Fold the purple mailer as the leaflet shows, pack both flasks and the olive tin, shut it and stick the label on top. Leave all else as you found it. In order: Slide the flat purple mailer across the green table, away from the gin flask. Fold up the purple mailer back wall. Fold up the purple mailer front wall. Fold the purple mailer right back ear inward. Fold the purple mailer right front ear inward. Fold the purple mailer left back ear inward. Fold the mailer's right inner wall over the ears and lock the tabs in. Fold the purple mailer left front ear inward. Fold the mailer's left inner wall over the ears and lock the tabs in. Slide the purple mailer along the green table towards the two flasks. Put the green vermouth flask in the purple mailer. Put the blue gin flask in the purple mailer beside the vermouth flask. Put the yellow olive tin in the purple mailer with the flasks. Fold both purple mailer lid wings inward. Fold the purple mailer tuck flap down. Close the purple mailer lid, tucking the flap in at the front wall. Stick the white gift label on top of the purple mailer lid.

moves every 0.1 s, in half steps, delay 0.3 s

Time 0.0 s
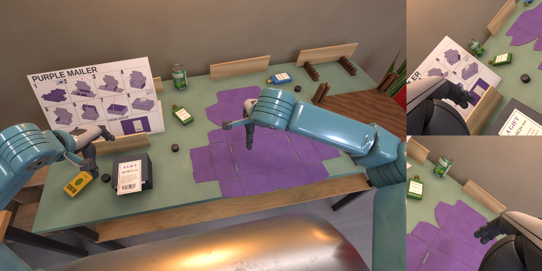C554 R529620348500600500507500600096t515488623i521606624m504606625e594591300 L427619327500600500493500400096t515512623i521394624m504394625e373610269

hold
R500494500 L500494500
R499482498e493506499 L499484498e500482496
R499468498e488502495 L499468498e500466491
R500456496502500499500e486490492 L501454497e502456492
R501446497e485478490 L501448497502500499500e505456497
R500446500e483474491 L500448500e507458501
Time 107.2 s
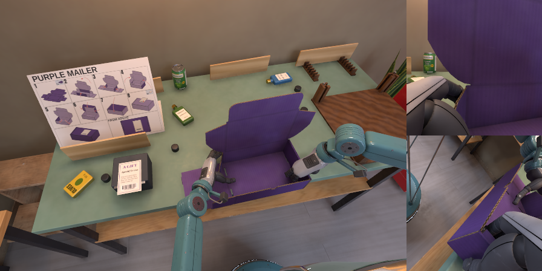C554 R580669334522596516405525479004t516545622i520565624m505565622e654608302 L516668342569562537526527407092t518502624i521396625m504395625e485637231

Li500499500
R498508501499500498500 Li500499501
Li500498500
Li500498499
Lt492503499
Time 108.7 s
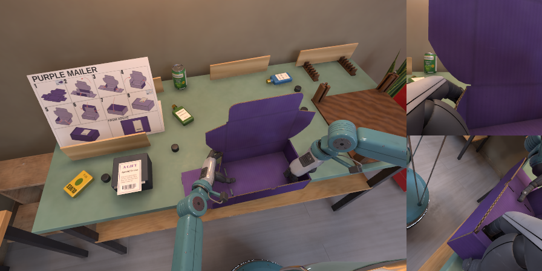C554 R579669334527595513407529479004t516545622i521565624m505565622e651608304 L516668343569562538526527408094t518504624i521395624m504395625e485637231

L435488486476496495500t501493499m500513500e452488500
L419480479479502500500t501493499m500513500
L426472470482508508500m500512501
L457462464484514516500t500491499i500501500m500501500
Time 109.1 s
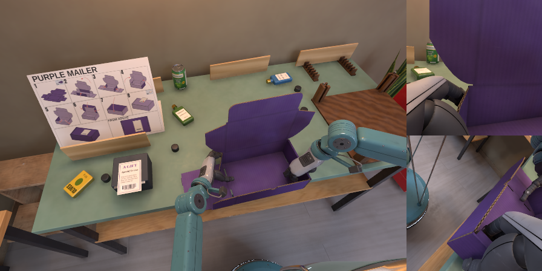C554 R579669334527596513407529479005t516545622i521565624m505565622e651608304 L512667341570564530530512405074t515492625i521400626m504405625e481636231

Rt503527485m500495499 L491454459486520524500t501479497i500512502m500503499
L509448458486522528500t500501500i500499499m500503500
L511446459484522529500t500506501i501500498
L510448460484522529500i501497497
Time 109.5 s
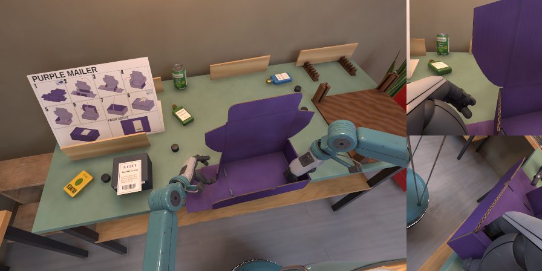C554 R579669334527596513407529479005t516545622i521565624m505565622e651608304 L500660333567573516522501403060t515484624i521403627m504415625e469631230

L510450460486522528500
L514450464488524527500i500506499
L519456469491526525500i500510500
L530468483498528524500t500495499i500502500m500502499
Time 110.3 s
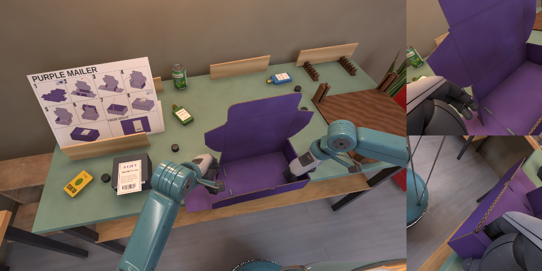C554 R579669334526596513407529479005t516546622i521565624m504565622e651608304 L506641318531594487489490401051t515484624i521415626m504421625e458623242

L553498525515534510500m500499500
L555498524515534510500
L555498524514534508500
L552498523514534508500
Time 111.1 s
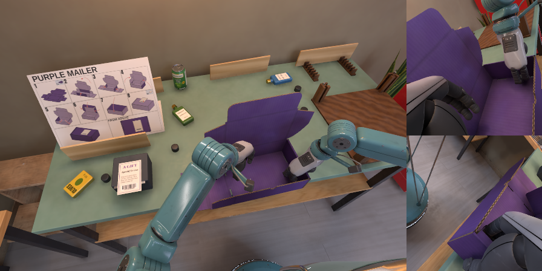C554 R579669334526596513407529479005t516546622i521565624m504565622e651608304 L528639328511599497442504419052t515486624i521420626m504420625e467622261

L551498522517534509500
L552498523516534507500
Rt502527484i500488497m500495499 L553500525514534508500
L559506531512534509500
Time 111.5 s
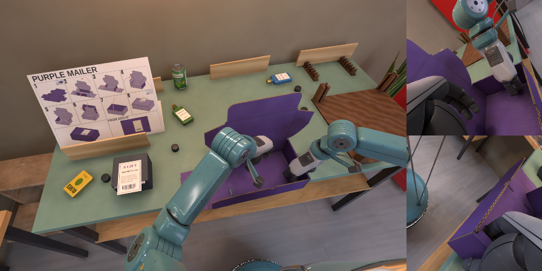C554 R579669334526596513407529479005t516546622i521565624m504565622e651608304 L539639333503600507423507437052t515486624i521420626m504420625e473620269

L567514538508534507500
L572522547504532503500
L569528549499528503500
L555526540498520501500
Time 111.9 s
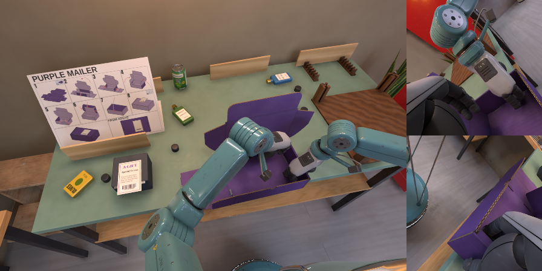C554 R579669334526596513407529479005t516546622i521566624m504566622e651608304 L551640339500599516409506459052t515486624i521420626m504420625e481616279

L539518529497514499500
L518510515
hold
hold
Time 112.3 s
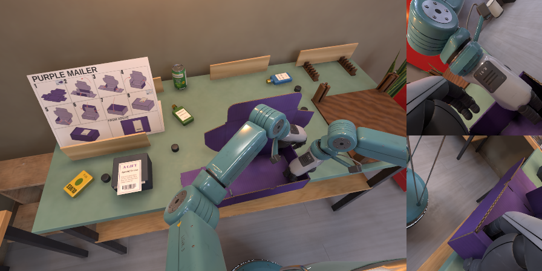C554 R579669335526596513407529479005t516546622i521566624m504566622e651608304 L564645348501599515403505477052t515486624i521420626m504420625e494611287

hold
hold
hold
L502500499
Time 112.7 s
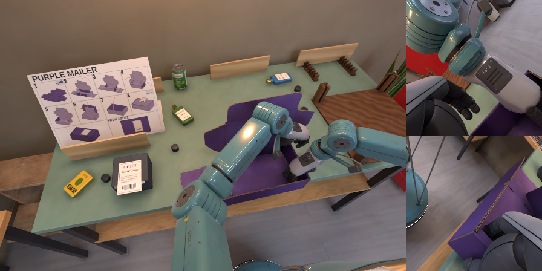C554 R579669335526596513407529479005t516546622i521566624m504566622e651608304 L566646350502599515402505479052t515486624i521420626m504420625e494611288

hold
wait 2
L498518501
L495532503
L495534503
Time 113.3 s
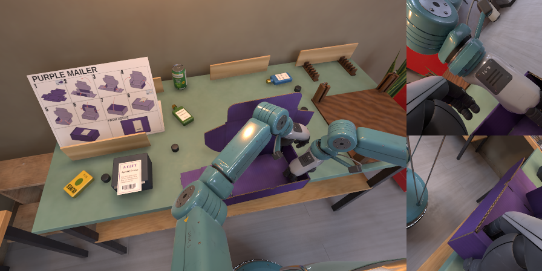C554 R579669335526596513407529479005t516546622i521566624m504566622e651608304 L566646349502599515402505478052t515486624i521420626m504420625e494611288

L497526502
L498520501
L498518501
L497520499
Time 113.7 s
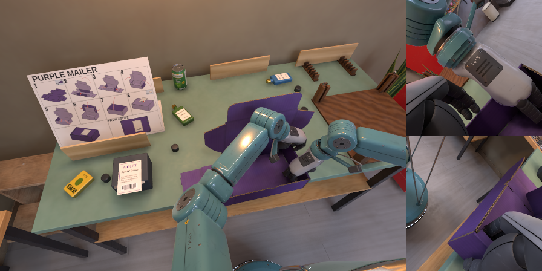C554 R579669335526596513407529479005t516546622i521566624m504566622e651608304 L565651350502599515402505479052t515486624i521420626m504420625e495612286

L496524500
hold
L495524498498498505500i500499500
hold
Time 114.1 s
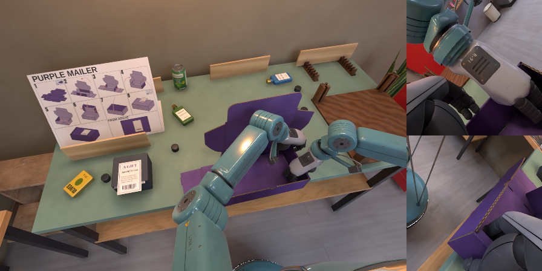C554 R579669334526596513407529479005t515546622i521566624m504566622e651608304 L566652350504599516403507479052t515486624i521420625m504419625e495613286

Lm500501500
Rt502524487i499488497m500496500 L494522501i501499501
Rt502522488i499490497m500497500 L493524499
Rt502521489i499491498m500498500 L491528500
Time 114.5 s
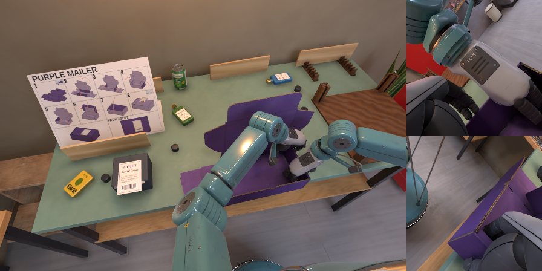C554 R579669334526596513407529479005t515546622i520566624m504566623e651608304 L566652350505599516403508478052t515486624i521420625m504419625e495613285

Rt502519490i500493498 L490530499i501498501
Ri500493499 L488534500
Ri500494499 L488536500m500502500
Rm500498500 L487538498
Lm500503500
L488538500i502499502
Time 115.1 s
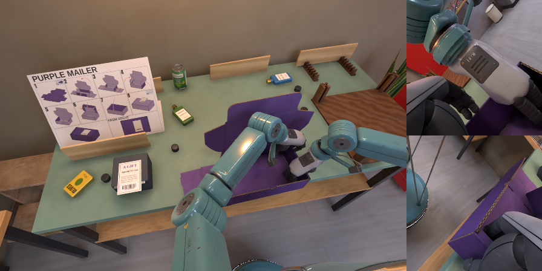C554 R579669334527596513407529479005t515546622i520566624m504566623e651608304 L566653350506598517403509478052t515486624i521420625m504418625e494614285

Lm501504500
hold
Li502500501m500505499
hold
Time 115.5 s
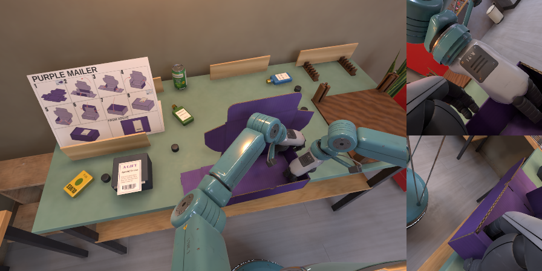C554 R579669334527596513407529479005t515546622i520566624m504567623e651608304 L565652350507598517403510478053t515487624i521419625m504418626e494614285

Rt501514493i500496499m500498500 Li501500501
Rt500505498i500498500m500499500 L487540498m500505499
Rt500499500i500501500m500501500 L485540497
Rt500499500 Lm500506499
Rt500499500i500503501m500502500
Rt500499500i500504501m500503500
Rt500499500i500505501m500502500 Lm500508498
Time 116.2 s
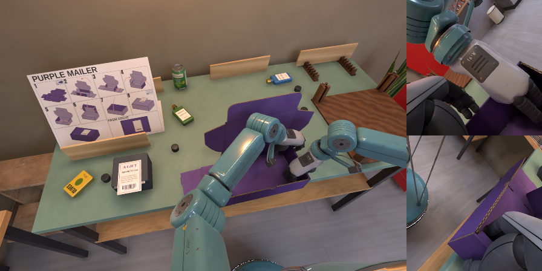C554 R579669334527595513407529479008t515543623i520566624m504568623e651608304 L565652350507598517403511478053t515487624i521419626m504417626e493614284

Rt500499499i500506501m500499500 Li501501501
Ri500506501
Ri500507501m500496500 Lm500509498
Ri500507502m500496500 Li501502500
Rt500497501i500510502m500498500
R501504502t500485502i501517502m500504501
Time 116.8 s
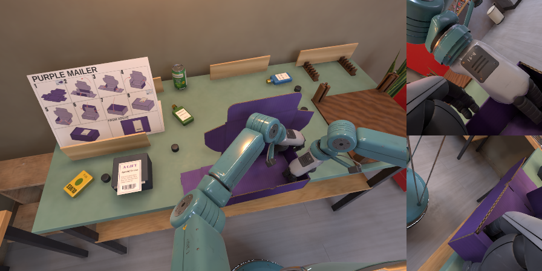C554 R579669334527595513407529479010t515542622i520567623m504568623e651608304 L565652350507598517403511479053t515487624i521419626m504418625e493614284

R503500501t500482502i502520502m500506501 Lm501509499
Rt500485501i502521501m500507501
Rt500491501i502519501m500505501 L485540497
Ri502517501 Lm501509500
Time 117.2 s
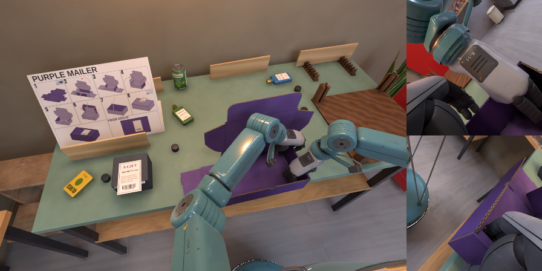C554 R580668334527595513407529479026t515531623i520573624m504571625e651607304 L565653350507598517403511479052t515487624i521419625m504419624e494614284

Ri502516500 Li501502501
Rt501499500m500499500
Ri501515500
Rm500498500
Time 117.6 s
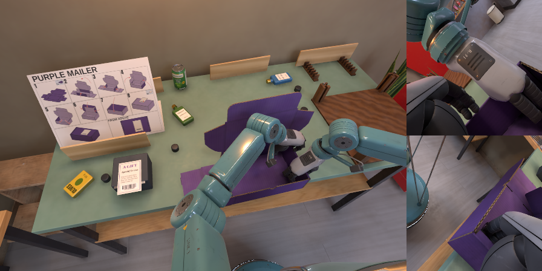C554 R580668334527595513407529479041t514522624i522579625m504576626e651607304 L565652350507598518403511478052t515487624i521420625m504419625e494614284

Rm500497500
hold
Rm501496499
Ri500513499
hold
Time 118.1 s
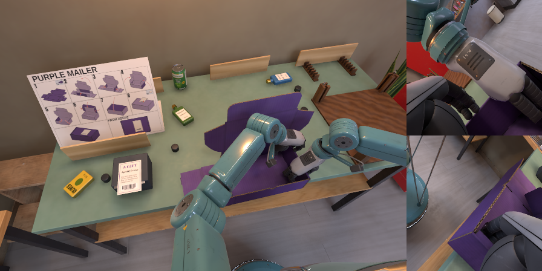C554 R580668334527596513407529479041t515522624i522580626m504575626e651607304 L565652350507598518403511478052t515487624i521420625m504419625e493614284

R498506501m500497499
R500502500i500513500
R503502501 Lm500509500
R504502503i500506500m499498500
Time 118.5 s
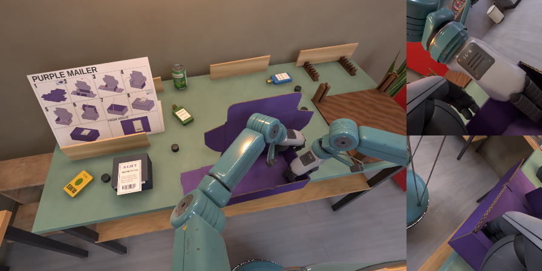C554 R580668334527596513407529479041t515522624i521582625m505573625e651607304 L565652350507598518403511478052t515487624i521420625m504419625e493614284

Ri500504500 Lm500510500
Ri500501501
Ri500499501
Ri500497500
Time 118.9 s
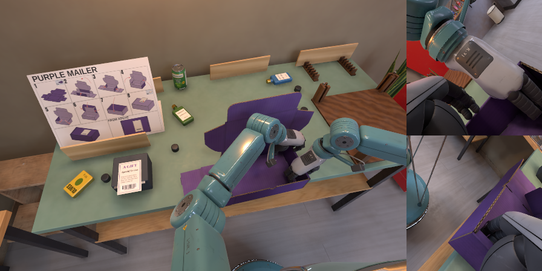C554 R580667334527595513407529479044t515522624i521588625m504572625e652607304 L565652350507598518403511479052t515487624i521420625m504419625e493614284

Ri500496500m500499500
Ri500495500
Ri500495500 Lm501509500
Ri500495500m501500500
hold
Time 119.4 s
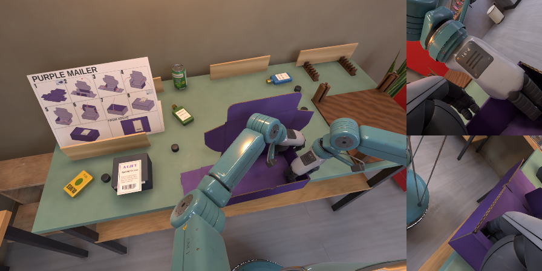C554 R580667334527595513407529479041t515522624i521584626m504572625e651607304 L565652350507598518403511479052t515487624i521420626m504420625e493614284

Ri500497499
Ri500497499 L482542496
Ri500496500 L479544496
Ri500496500m500500499 L476544495
Ri500495500 L474546494
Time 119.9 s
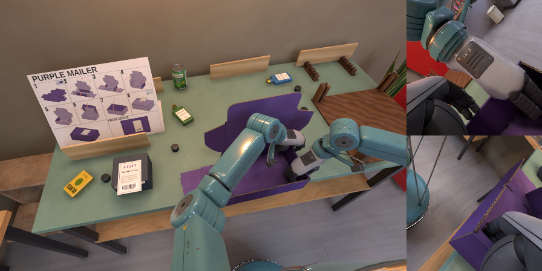C554 R580667334527595513407529479039t515522624i521578625m505572625e651607304 L565652350507598518403511479052t515487624i521420626m504420625e493614284

Rm499500499 L472546495m501511499
Rm499500500 L472546495
L474546494i500506500m501514499
Lm501516499
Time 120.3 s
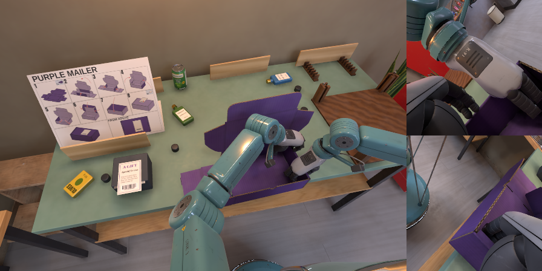C554 R580667334527595513407529479037t515522624i521573625m505573625e651607304 L564653349508598518403512479055t515487624i521417626m504416626e492615284

Ri500498500 Li500509499m501517498
L477546497m501518498
Li500510499m501519498
Rm501499500
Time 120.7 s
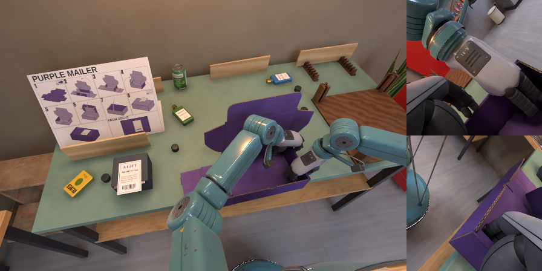C554 R580667334527595513407529479037t515522624i521573625m504573625e651607304 L564653349508598519403512479056t515487624i521416626m504415626e492615283

Ri500497500 Li500510500m501519498
L479540496m501519498
L482536496i500510500m501519498
Rm500499500 L486530499i500510499m501519497
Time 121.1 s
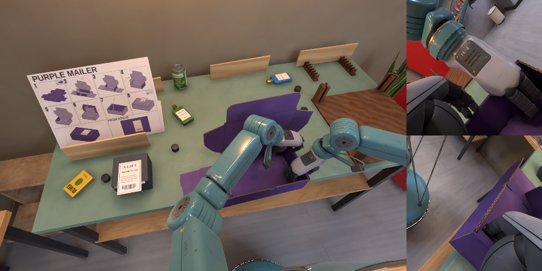C554 R580667334527595513407529479037t515522624i521573625m504574625e651607304 L564653349508598519403512479055t515487624i521417625m504417625e492615283

Ri500496499 L487524498
Rm500498500 L490520499493496513500
Ri500495499 L496514500i501504500m501510499
Rm500497500 L497512499i501501501m501506500
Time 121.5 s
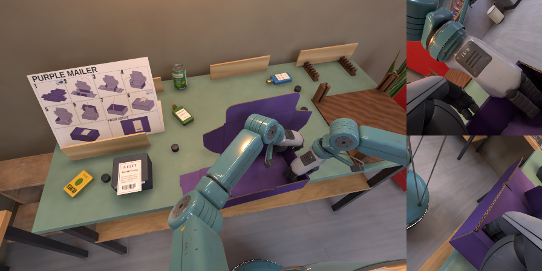C554 R580667334527595513407529479037t515522624i521574626m504574625e651607304 L564652349506598518403510478048t515487624i521423625m504424625e492614284

R504502503 L495512498i501499501m501503500
Rm499497500 Li500497501m500501500
Rm499497500 L494514497497500504500i500496501m500499500
Li500495501m500497500
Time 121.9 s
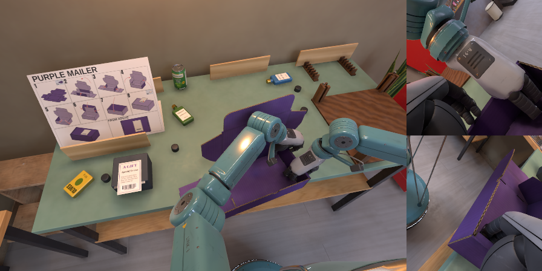C554 R580667334527595513407529479036t515522624i521572625m504574626e651607304 L564652350503599516403507477043t515487624i521427625m505430624e493614285

Ri500498500 Li501494501m500496501
Ri500499500 Li501494500m500495501
L497514499i501494500m500494501
Ri500501500 Li501494500m500494501
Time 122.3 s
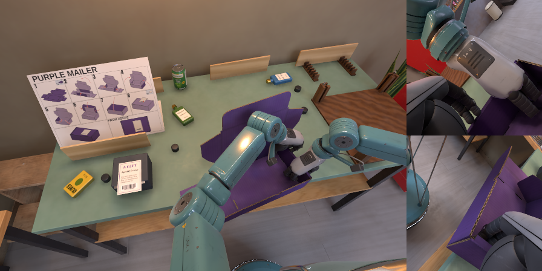C554 R580667334527595513407529479034t515522624i521570625m504572626e651607304 L564652349503599516403507477046t515487624i521424625m505427624e493614285

Rm501499499 Lm499494501
Ri500502500 Lm499495501
Lm499496501
Lm500499500
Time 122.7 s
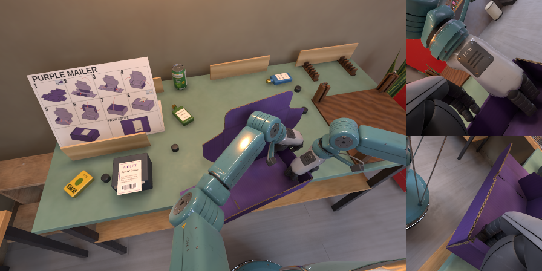C554 R580667334527595513407529479034t515522624i521570625m504572626e651607304 L564652350503599516403507477050t515487624i521420625m505423624e493614285

Li500499501m500501500
Rt500505500i500496500m499500500
R500502500500500504500m500501500
R498504501501500506500i500496500 Li501500500
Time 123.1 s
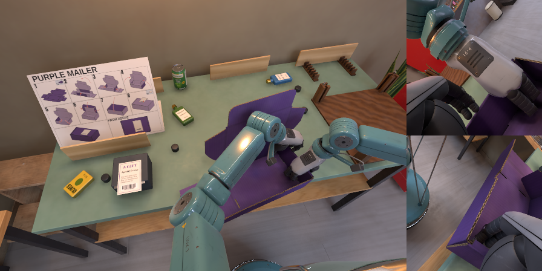C554 R580667335527595513407529479035t515522624i521571625m505572625e652607304 L564652350503599516403507477053t515487624i521418625m504418625e493614285

R497504502502498508500t500504500i500501500 Li501500500
R496504500503498510500t500504500 Li501500500
R496504500504498511500 Li501500500
R496504500502500512500t500504500
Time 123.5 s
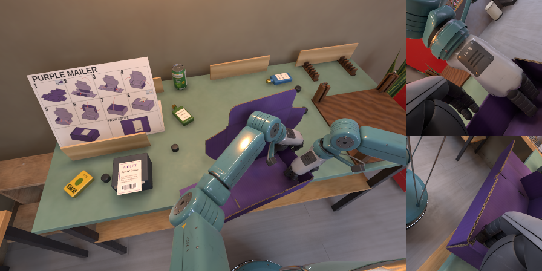C554 R580668334524596513406527479029t516526624i521568625m504573625e653607303 L564652349503599516403507477053t515487624i521418625m504419625e493614285

R496506500502498512500
R496506500503498510500t499503500 L499508498i501499501
R496506500503498510500t499503500 L500498500
R497506502503500510500t500503500 L502486499
